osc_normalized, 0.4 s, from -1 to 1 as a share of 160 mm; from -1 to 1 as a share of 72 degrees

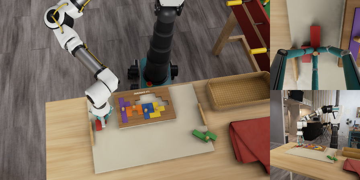R 525 -332 37, 0 0 -100, 34 94 0, 9, tips 0 -10 199, 10 6 199, -10 6 199. Base. Camera 960 -214 1199, -46 3 -89, 1 100 3

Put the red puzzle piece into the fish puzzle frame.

[-0.002, -0.001, 0.090, 0.000, 0.000, 0.000, 0.84, 0.000, 0.027, -0.012, -0.034, -0.021, -0.017, 0.034, -0.014, -0.018, 0.000, 0.000, 0.000]
